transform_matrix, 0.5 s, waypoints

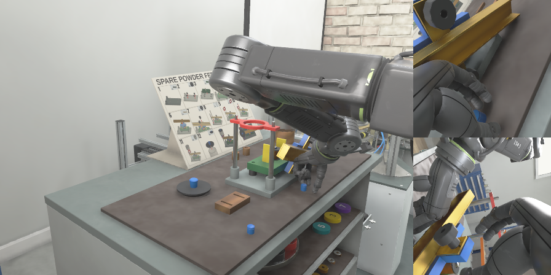R 411 -174 154, 58 32 -75, -3 93 37, 44, tips 13 11 104, 20 68 106, 5 67 105, -8 34 56, -18 33 50. L 373 -98 24, 5 -3 -100, -87 49 -6, 25, tips 12 -21 105, 20 -58 105, 5 -58 106, -8 -34 56, -17 -33 50. Base. Camera 29 688 397, 64 -71 -29, -75 -67 0
right matrix: -0.812 -0.032 0.582 0.411 0.194 0.927 0.322 -0.174 -0.550 0.375 -0.746 0.154; gripper: 0.044; thumb: 0.013 0.011 0.104; index: 0.020 0.068 0.106; middle: 0.005 0.067 0.105; ring: -0.008 0.034 0.056; little: -0.018 0.033 0.050
left matrix: -0.493 -0.868 0.053 0.373 -0.870 0.493 -0.027 -0.098 -0.003 -0.059 -0.998 0.024; gripper: 0.025; thumb: 0.012 -0.021 0.105; index: 0.020 -0.058 0.105; middle: 0.005 -0.058 0.106; ring: -0.008 -0.034 0.056; little: -0.017 -0.033 0.050
base: 0.000 0.000 0.000

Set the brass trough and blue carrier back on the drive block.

right matrix: -0.787 -0.044 0.615 0.415 0.182 0.937 0.299 -0.163 -0.589 0.347 -0.730 0.131; thumb: 0.013 0.012 0.104; middle: 0.005 0.068 0.105; ring: -0.008 0.034 0.055
left matrix: -0.494 -0.868 0.052 0.373 -0.870 0.493 -0.027 -0.098 -0.003 -0.059 -0.998 0.023; thumb: 0.013 -0.021 0.105; index: 0.020 -0.057 0.105; middle: 0.004 -0.059 0.105; ring: -0.008 -0.034 0.055; little: -0.017 -0.033 0.051
